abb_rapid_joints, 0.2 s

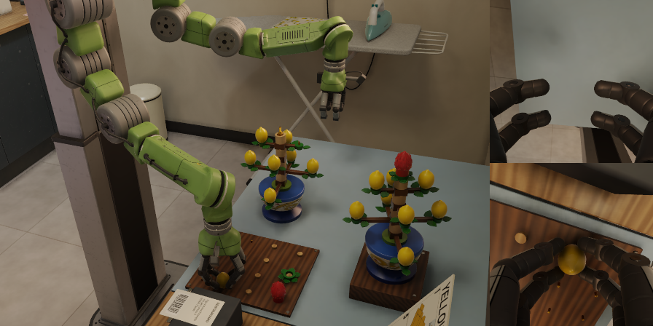R joints 20 -17 57 44 149 101 -71, 443 -332 34, 0 0 -100, -94 -34 0, 13, tips 18 -14 147, 18 15 147, -18 14 147, -18 -16 146. L joints 11 -5 68 36 138 123 -139, 532 286 171, 0 0 -100, 8 -100 0, 42, tips 18 29 131, 18 -29 131, -18 -29 131, -18 29 131. Torso joints 837. Base. Camera 887 -1132 899, -36 77 -52, 92 39 -5
T_ROB_R: MoveAbsJ [20.4,-16.9,56.8,43.7,148.8,100.8,-71.3], vmax, fine, tool0;
T_ROB_R: g_MoveTo 12.5;
T_ROB_R: Set_thumb [18.2,-13.9,146.7];
T_ROB_R: Set_index [18.4,14.6,146.6];
T_ROB_R: Set_middle [-18.4,14.5,146.7];
T_ROB_R: Set_ring [-18.4,-16.4,146.3];
T_ROB_L: MoveAbsJ [11.2,-5.3,68.2,36.1,137.7,122.6,-138.8], vmax, fine, tool0;
T_ROB_L: g_MoveTo 41.7;
T_ROB_L: Set_thumb [18.2,28.9,131.0];
T_ROB_L: Set_index [18.4,-28.8,130.6];
T_ROB_L: Set_middle [-18.4,-28.9,130.8];
T_ROB_L: Set_ring [-18.4,29.0,130.8];
Set_torso [836.6];
Set_base [0.0,0.0,0.0];

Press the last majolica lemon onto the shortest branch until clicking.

T_ROB_R: MoveAbsJ [20.4,-16.9,56.9,43.8,148.8,100.8,-71.3], vmax, fine, tool0;
T_ROB_R: g_MoveTo 4.9;
T_ROB_R: Set_thumb [18.2,-10.5,146.7];
T_ROB_R: Set_index [18.4,10.2,146.6];
T_ROB_R: Set_middle [-18.4,10.9,146.7];
T_ROB_R: Set_ring [-18.4,-12.5,146.3];
T_ROB_L: g_MoveTo 41.6;
T_ROB_L: Set_thumb [18.2,28.2,130.9];
T_ROB_L: Set_index [18.4,-29.0,130.9];
T_ROB_L: Set_middle [-18.4,-29.4,131.1];
T_ROB_L: Set_ring [-18.4,29.3,130.9];
Set_base [0.1,0.0,0.0];
